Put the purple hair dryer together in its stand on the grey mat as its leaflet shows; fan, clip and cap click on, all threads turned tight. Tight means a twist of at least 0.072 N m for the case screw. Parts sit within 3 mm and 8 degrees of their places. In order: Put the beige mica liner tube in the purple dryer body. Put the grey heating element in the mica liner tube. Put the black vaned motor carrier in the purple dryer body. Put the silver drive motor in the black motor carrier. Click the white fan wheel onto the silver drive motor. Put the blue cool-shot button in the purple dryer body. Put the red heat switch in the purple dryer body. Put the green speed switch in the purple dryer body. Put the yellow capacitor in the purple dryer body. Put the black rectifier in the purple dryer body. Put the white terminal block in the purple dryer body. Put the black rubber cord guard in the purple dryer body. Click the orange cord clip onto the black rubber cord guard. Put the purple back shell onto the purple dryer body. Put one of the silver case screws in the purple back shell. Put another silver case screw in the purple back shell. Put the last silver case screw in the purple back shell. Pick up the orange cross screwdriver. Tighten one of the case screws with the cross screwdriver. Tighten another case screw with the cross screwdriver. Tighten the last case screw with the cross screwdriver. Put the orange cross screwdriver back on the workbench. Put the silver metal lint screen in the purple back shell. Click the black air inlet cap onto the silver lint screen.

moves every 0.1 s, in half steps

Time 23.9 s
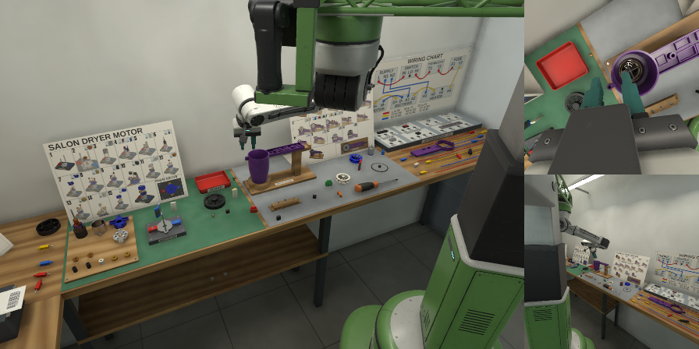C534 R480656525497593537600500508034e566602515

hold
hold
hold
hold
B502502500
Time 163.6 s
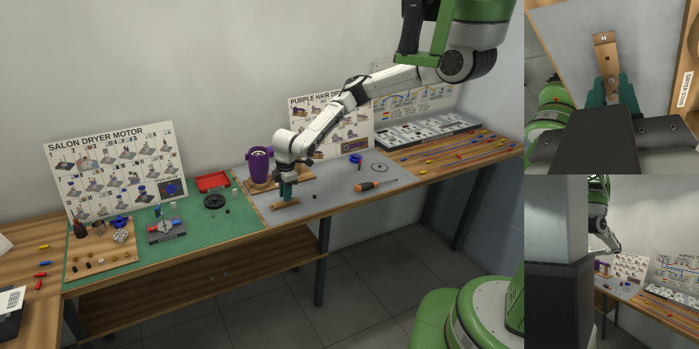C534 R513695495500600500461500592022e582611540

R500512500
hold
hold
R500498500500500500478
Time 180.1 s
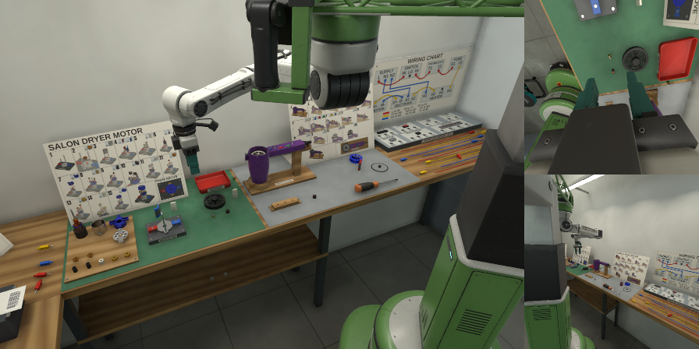C534 R440650480504600502463500593044e509582522

R612516524504500490500
R612518524504500490500
R610522524504500490500
R610524524504500488500
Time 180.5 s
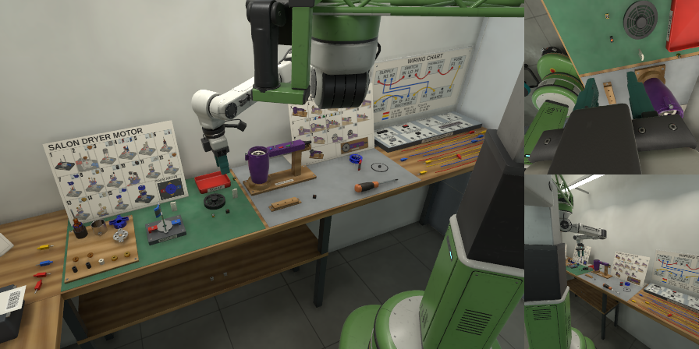C534 R464654485511599505463499593044e528581526

R610524524504500488500e586490508
R609524526504500490500
R605524536504500490500
R601526546504502488500
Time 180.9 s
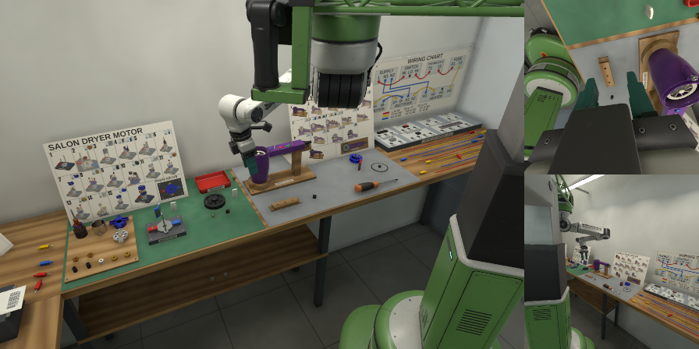C534 R486660492518598508464500593044e546580527

R599528552504502488500
R597528554504500490500
R599526552504500490500
R601526548504500490500
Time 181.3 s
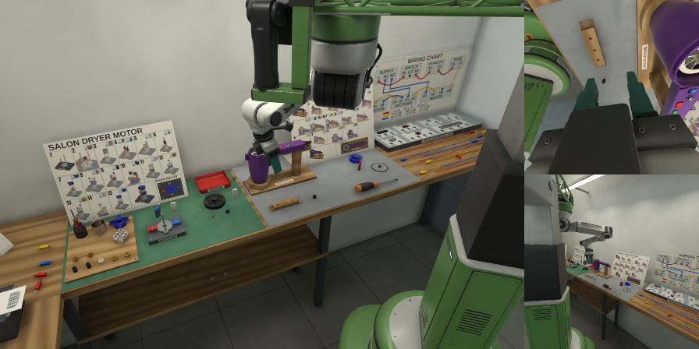C534 R507666503525596510464500593044e565577524

R603526544504500490500
R605524538504500490500
R607524530504500490500
R608524524504500492500e589508450
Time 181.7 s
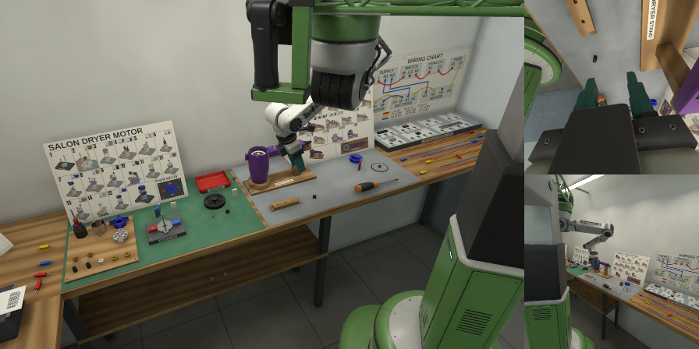C534 R529671510532594512464500593044e581573518

R608526516504500492500e607544428
R610526508504500492500e612560408
R610526500504500492500e604556398
R610528492504500490500e590544398
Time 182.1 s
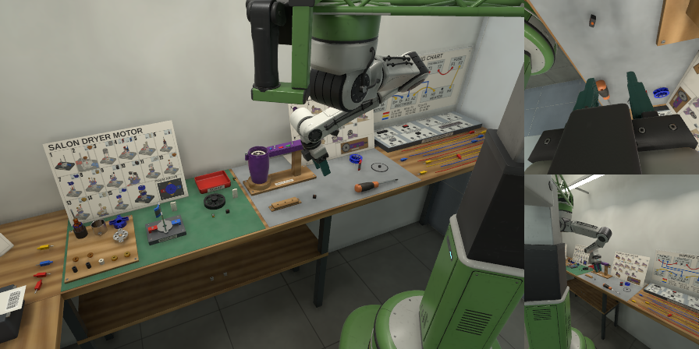C534 R553677512537592514464500593044e604582500

R608530484504500490500e574528405
R608532480504500490500e564526401
R606534492506500490500e558538389
R598536506504500490500e546546391
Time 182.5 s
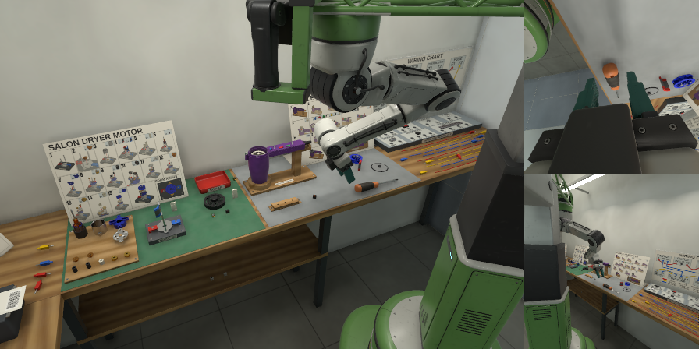C534 R575684509544588517464500593044e619589478

R578534512504500492500e526540417
R554530513e511532446
R526516507502500498500e503518474
R508504502
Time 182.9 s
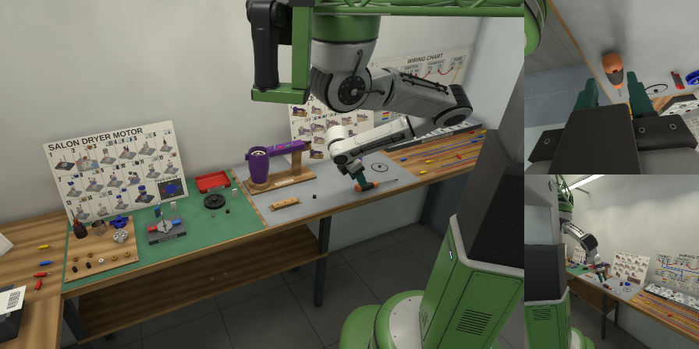C534 R585689511546587518464500593044e622596465

R500500500
hold
hold
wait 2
R496500498
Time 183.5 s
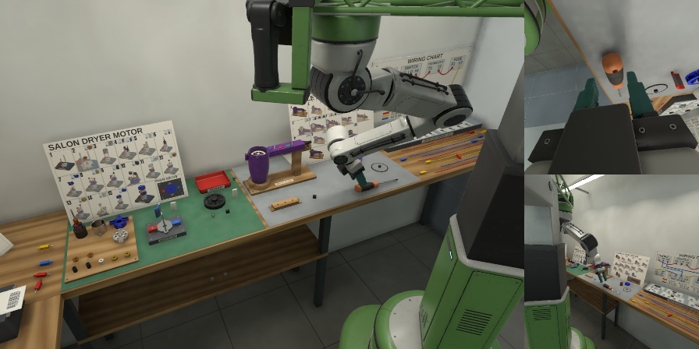C534 R585689511546587518464500593044e622596465

hold
hold
hold
R510516508e498510496
R520532516e494520492
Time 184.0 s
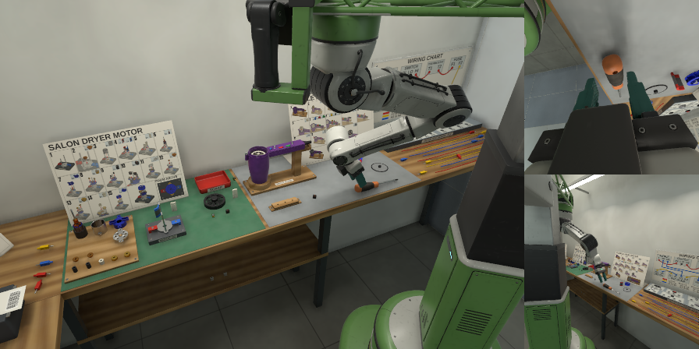C534 R585690512546587518464500593044e622597465

R526542517e492528488
R524542514e494530482
R520534508e494526486
R512522504e496518488
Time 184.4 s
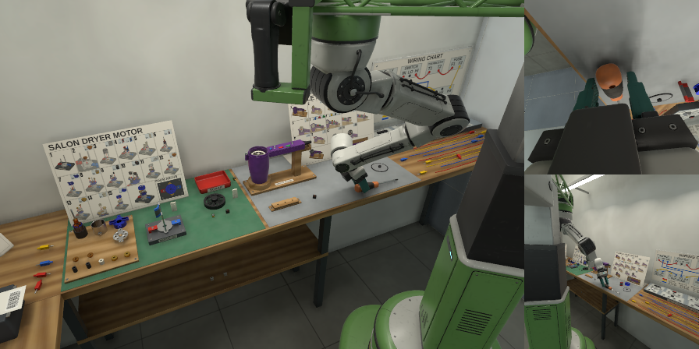C534 R590699515546587518464500593044e621602462

R506510502500500498500
hold
hold
R500500500500500500460
R500500500500500500460
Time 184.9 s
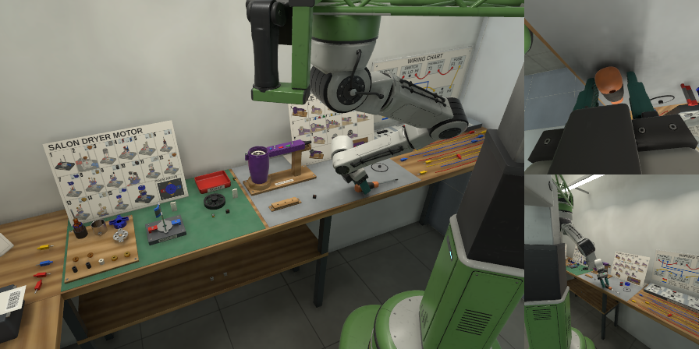C534 R591700515547586518464500593044e621604462

R500500500500500500460
hold
R500498500500500500465
hold
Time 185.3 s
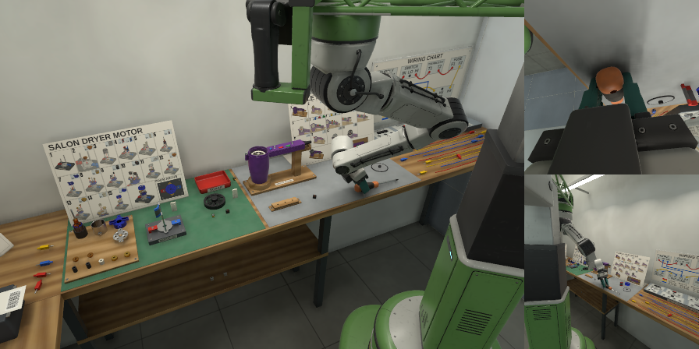C534 R591700515547586518464501593032e621604462

hold
hold
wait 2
R498472498498500508500
R496442498494500520500
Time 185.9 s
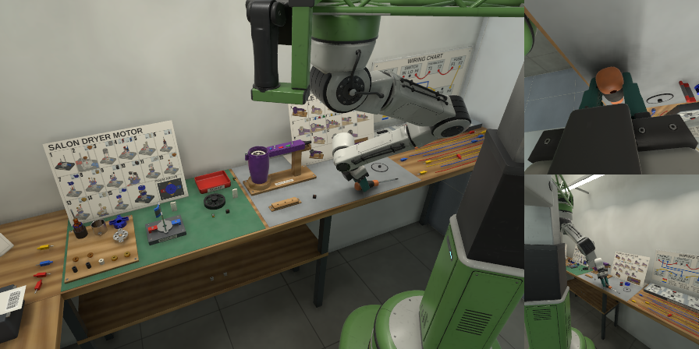C534 R590696515543589517464500593032e622602461

R494414496487500534500
R490396496481500546500
R488384494479500552500e535376459
R486384494479500554500e525382457
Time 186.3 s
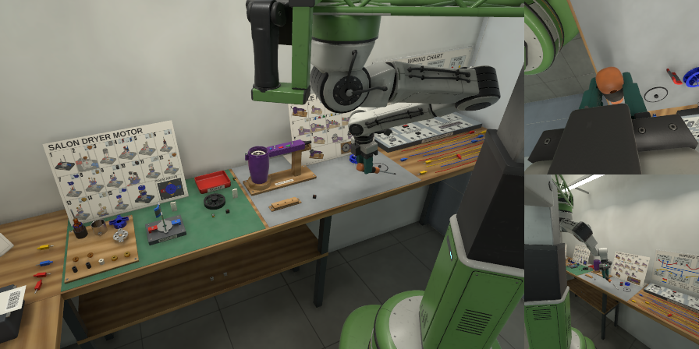C534 R589675514512599504464500593032e630580454

R484386496479500552500e515396462
R486386496481502550500
R486384496481502552500
R486380496479500552500e501464472
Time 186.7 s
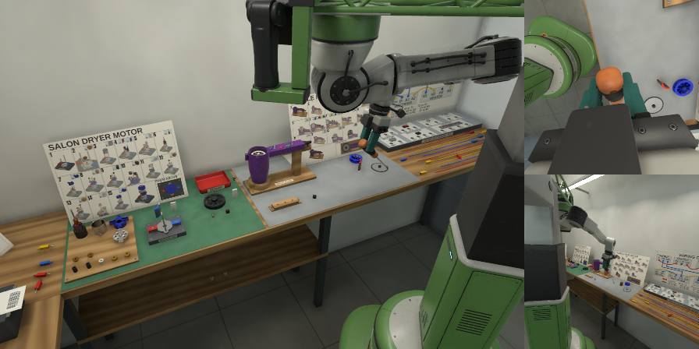C534 R586651513475596491465500594032e632561446

R484394520479500554500e500502500
R481420552479500556500e495530548
R480468578479498558500
R480520584479498556500
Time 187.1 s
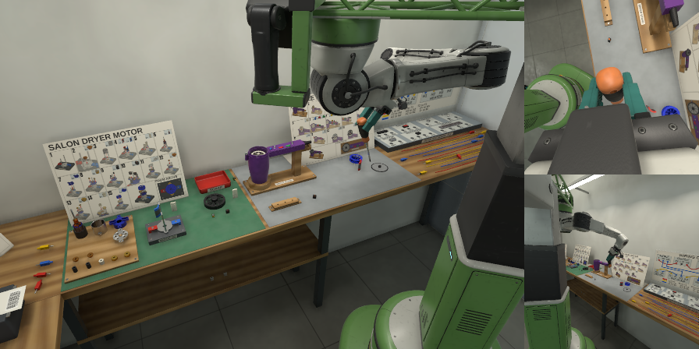C534 R582639524440577477464500593032e631566453

R483560572479500554500
R485582550481502550500e452620587
R489582530483502544500e445604571
R492568514489500532500e453576553
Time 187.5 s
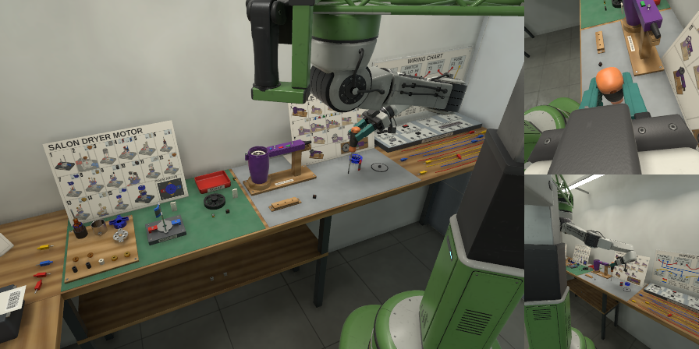C534 R579654534418548469464500593032e621591472

R496546504492500520500
R500520500496500508500
hold
R500498500500500500500
R500498500
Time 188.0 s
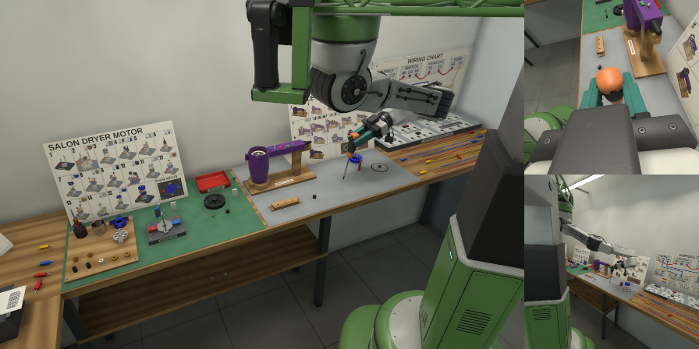C534 R579658534415542467464500593032e617598476

R500500500500500500508
R498506500
R498510500
R498512500
